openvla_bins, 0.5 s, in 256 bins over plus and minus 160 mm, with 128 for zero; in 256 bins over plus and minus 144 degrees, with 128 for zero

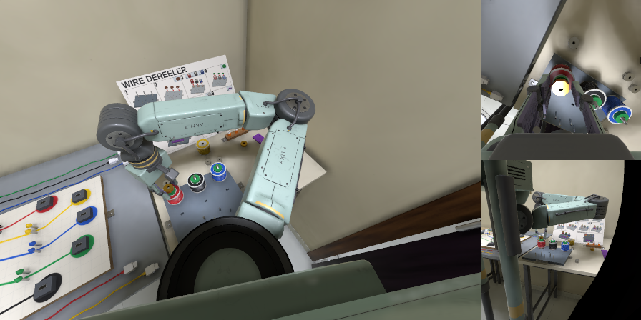R -225 84 510, 0 59 81, 46 -72 53, 38. Base. Head -10 54. Camera 1338, 0 -59 -81

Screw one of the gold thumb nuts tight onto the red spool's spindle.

128 128 128 128 136 139 50 128 128 128 128 128
